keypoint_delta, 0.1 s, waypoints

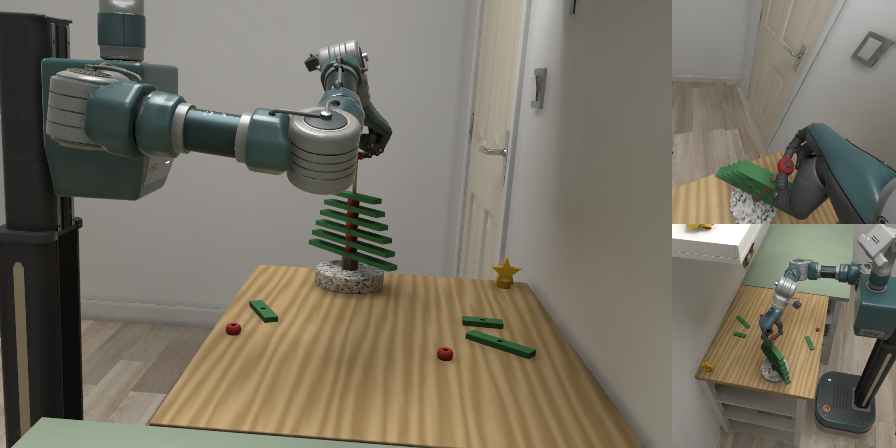R 46 157 1340, -17 97 20, 76 0 65, 8, tips 16 30 107, 18 61 108, 6 45 64, -10 42 58, -22 41 52. Base. Camera 409, 1 21 98, 100 -5 0

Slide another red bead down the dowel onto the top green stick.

R500520500506500505494500495t500502499i501495498m500500500r500499500l501499501 B500499500
